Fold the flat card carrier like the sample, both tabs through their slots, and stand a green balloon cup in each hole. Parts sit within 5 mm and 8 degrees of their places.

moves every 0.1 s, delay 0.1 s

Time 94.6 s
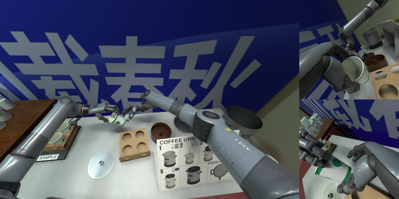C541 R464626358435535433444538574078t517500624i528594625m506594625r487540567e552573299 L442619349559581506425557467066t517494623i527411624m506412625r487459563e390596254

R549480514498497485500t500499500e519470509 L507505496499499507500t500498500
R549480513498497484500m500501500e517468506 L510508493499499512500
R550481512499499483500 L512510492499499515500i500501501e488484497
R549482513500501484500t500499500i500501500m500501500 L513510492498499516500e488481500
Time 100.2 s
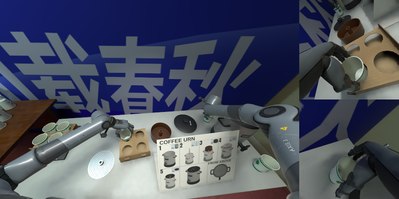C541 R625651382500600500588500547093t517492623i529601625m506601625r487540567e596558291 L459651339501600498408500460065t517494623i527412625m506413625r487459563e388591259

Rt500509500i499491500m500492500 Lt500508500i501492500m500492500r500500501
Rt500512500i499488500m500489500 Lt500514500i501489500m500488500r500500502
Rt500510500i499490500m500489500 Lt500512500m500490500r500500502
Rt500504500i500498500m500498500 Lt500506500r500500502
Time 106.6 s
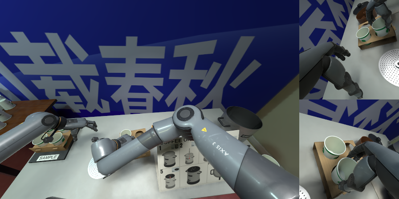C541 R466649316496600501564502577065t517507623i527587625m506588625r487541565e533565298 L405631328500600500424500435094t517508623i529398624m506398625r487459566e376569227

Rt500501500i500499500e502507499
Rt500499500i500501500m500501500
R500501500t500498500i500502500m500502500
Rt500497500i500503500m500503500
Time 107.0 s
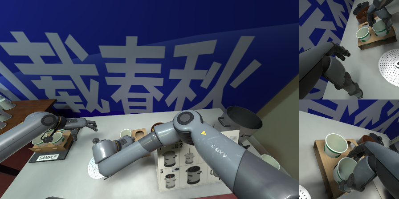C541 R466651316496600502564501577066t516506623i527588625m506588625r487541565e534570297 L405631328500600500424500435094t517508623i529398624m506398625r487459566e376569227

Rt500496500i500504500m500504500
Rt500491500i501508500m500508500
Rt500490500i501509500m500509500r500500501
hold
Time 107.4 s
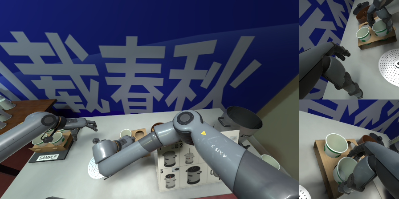C541 R466651316496600502564501577079t516499624i528595625m506595625r487541565e534570297 L405631328500600500424500435094t517508623i529398624m506398625r487459566e376569227

hold
hold
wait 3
R500485500t501498500i500502500m500502500e506497503
R502469501e511491506
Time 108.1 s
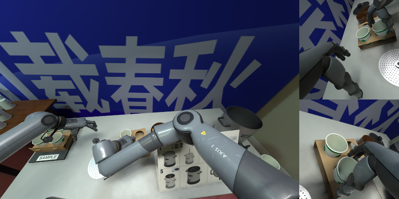C541 R466650316496600501564501577090t516494623i528599625m506600625r487541566e534570297 L405631328500600500424500435094t517508623i529398624m506398625r487459566e376569227

R516465509499500499500
R530469518499500497500
R539474524499500497500
R542478526499500498500
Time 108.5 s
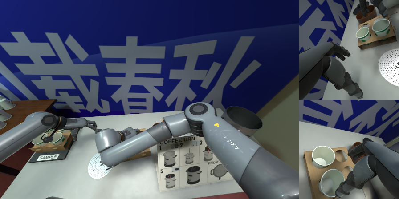C541 R475636321498600501564501577093t517492623i529601625m506601625r487541566e543565301 L405631328500600500424500435094t517508623i529398624m506398625r487459566e376569227

R544481527e542480505
R544482527500501499500e542478502
R545481526e540479499
R545482526
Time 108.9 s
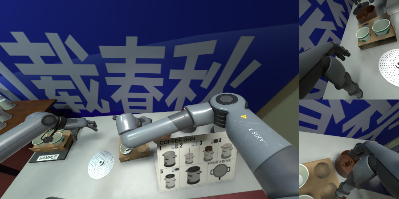C541 R494626333499600500565500576093t517492623i529601625m506602625r487541566e562556303 L405631328500600500424500435094t517508623i529398624m506398625r487459566e376569227

R546482525
R547483522500501499500
R548483519500502499500e537482487 Le500500500
R549483517500503499500e537481484
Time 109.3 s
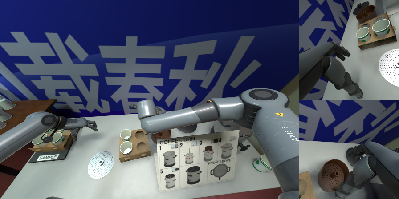C541 R515618343500600500565500576093t517492623i529601625m506602625r487541566e580549299 L405631328500600500424500435094t517508623i529398624m506398625r487459566e376569227

R550482514500503499500e536483481
R551483511500503500500e537485477
R552483507500504500500e534486475
R553484504500505500500e532491473
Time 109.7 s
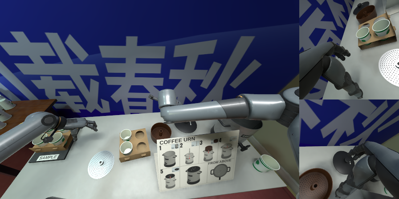C541 R537610348500600500569500573093t517492623i529601625m506602625r487541566e597542291 L405631328500600500424500435094t517508623i529398624m506398625r487459566e376569227

R553484500500506500500e532494470
R553485497499506499500e530492468
R553486495499506499500e526488467
R552486493500506500500e523487465
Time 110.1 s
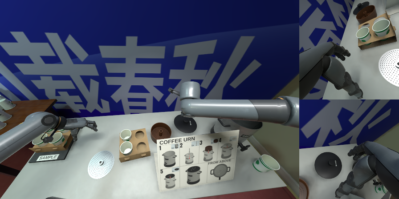C541 R561602348500600500575500567093t517492623i529601625m506602625r487541566e611539278 L405631328500600500424500435094t517508623i529398624m506398625r487459566e376569227

R552486490500507500500e521487463
R552487487500507499500
R552487486500507499500
R552489485500508500500
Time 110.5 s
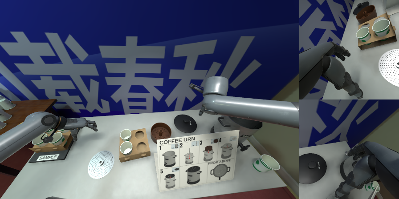C541 R584596343500600500581500559093t517492623i529601625m506602625r487541566e620534262 L405631328500600500424500435094t517508623i529398624m506398625r487459566e376569227

R552492483500508500500
R552494482499508500500
R551497481499508500500
R551500479500507499500
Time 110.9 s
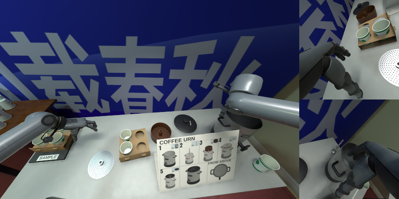C541 R607592335499600500588501548093t517492623i529601625m506602625r487541566e625531244 L405631328500600500424500435094t517508623i529398624m506398625r487459566e376569227

R550504478500507499500
R550507476500508500500
R548513474500508500500
R545518473500507500500
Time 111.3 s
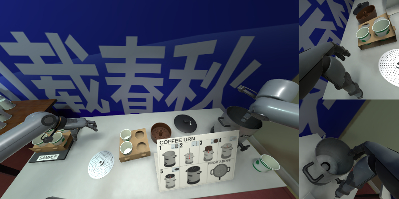C541 R629593325500600500593500538093t517492623i529601625m506602625r487541566e626529230 L405631328500600500424500435094t517508623i529398624m506398625r487459566e376569227

R541523472500506500500
R539527471500506499500
R536531471500506499500
R533534471500505500500
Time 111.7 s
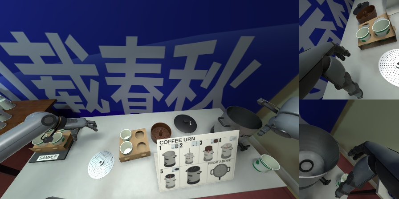C541 R647604312500600500596500529093t517492623i529601625m506602625r487541566e625527220 L405631328500600500424500435094t517508623i529398624m506398625r487459566e376569227

R531537472500505500500e499503492
R528540473500505500500
R525543476500504500500
R522546478500504500500
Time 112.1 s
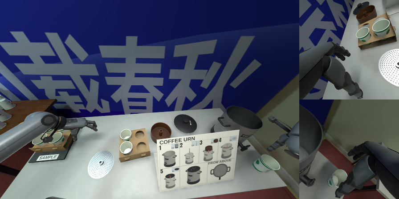C541 R660620300500600500598500521093t517492623i529601625m506602625r487541566e624528217 L405631328500600500424500435094t517508623i529398624m506398625r487459566e376569227

R515543486500503500500
R508538492
R503523497
hold
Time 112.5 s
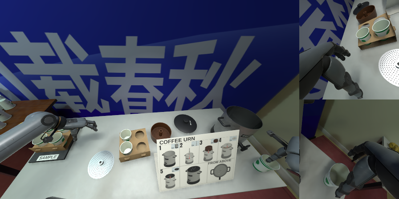C541 R666637294500600500598500518093t517492623i529601625m506602625r487541566e626532222 L405631328500600500424500435094t517508623i529398624m506398625r487459566e376569227

R499500500
hold
hold
hold
R500511501
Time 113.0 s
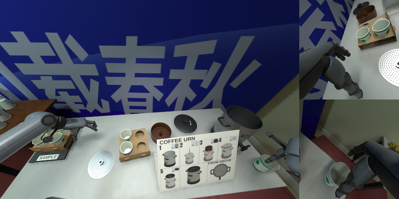C541 R666637294500600500598500518093t517492623i529601625m506602625r487541566e627532223 L405631328500600500424500435094t517508623i529398624m506398625r487459566e376569227

R499521501
R499524500
R500520500
R500512500
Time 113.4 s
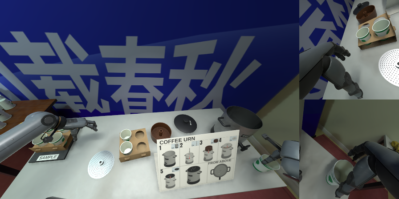C541 R666644295500600500598500518093t517492623i529601625m506602625r487541566e628535227 L405631328500600500424500435094t517508623i529398624m506398625r487459566e376569227

R499505499
hold
Rt500504500i500497500m500498500
Rt500509500i499491500m500492500
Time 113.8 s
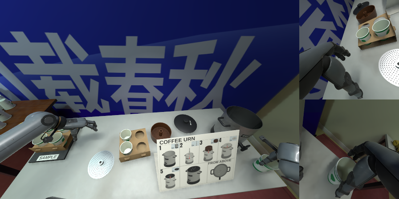C541 R666647295500600500598500518093t517492623i529601625m506602625r487541566e628537228 L405631328500600500424500435094t517508623i529398624m506398625r487459566e376569227

Rt500512500i499488500m500488500
Rt499505500i500496500m500499500
Rt500505500i500498500m500498500r500500499
Ri500498500m500498500r500500501
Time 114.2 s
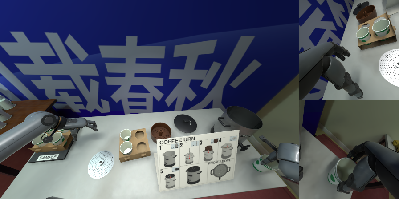C541 R666647295500600500598500518073t517503624i528591625m506593625r487541566e628537228 L405631328500600500424500435094t517508623i529398624m506398625r487459566e376569227

Rt500503500i500496500
Rt499500500i500501500m500495500r500500501
Rt500504500i500499500m500499500r500500499
Rt500506500r500500497
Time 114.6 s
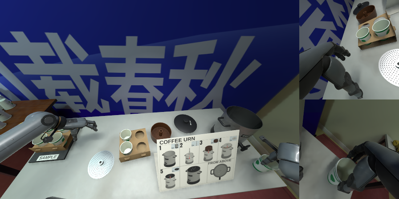C541 R666647295500600500598500518071t517504624i528590625m506591625r487540567e628537228 L405631328500600500424500435094t517508623i529398624m506398625r487459566e376569227

R500499500i500498500
R500492500t500506500i500497500m500498500r500500497
R501483500m500497500r500500497
R500476500i500496500r500500497
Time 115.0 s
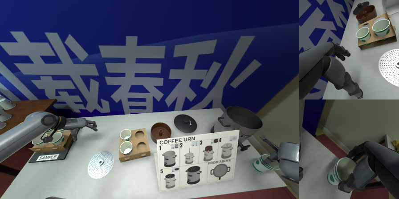C541 R666645295500600500598500518069t517506624i528590625m506592625r487541564e628536227 L405631328500600500424500435094t517508623i529398624m506398625r487459566e376569227

R500475500t501505500m500496499r500500497
R500485500
R500496501m500498500r500501499
Rt500503500i500498500
